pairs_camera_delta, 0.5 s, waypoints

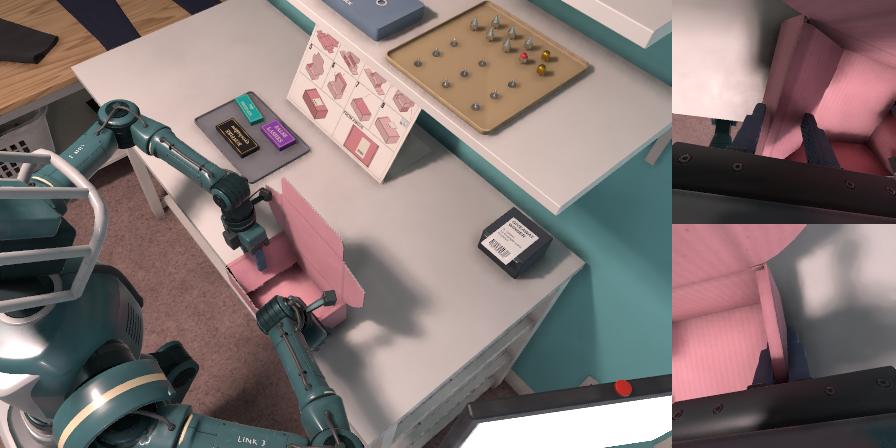R -28 225 1239, 39 26 88, 62 63 -47, 9. L -184 80 1299, 13 70 70, 65 48 -60, 43. Base. Camera 1965, 0 -58 -81

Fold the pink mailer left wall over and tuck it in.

R: position x=-2 y=+2 z=+5 rotation rx=+0.1 ry=-0.6 rz=-0.7 grip=-4 | L: position x=+5 y=+4 z=+21 rotation rx=+11.1 ry=-5.6 rz=+3.7 grip=-10 | base forward=+0 left=+0 turn_left=+0.0
